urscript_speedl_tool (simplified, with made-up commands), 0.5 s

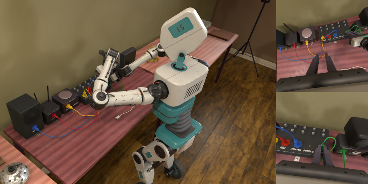R -129 1103 1516, -58 71 40, 57 0 82, 10. L -151 915 1232, -31 93 19, 62 5 78, 26. Base. Camera 1180, 7 61 79, 99 -11 0

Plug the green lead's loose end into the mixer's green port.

right: speedl(in_tool([0.000, 0.000, -0.001, 0.00, 0.00, 0.00]), a=5)
right: rq_move(203)
left: speedl(in_tool([-0.067, 0.033, -0.020, 0.21, -0.16, 0.62]), a=5)
left: rq_move(197)
set_base([0.000, 0.000, 0.000])
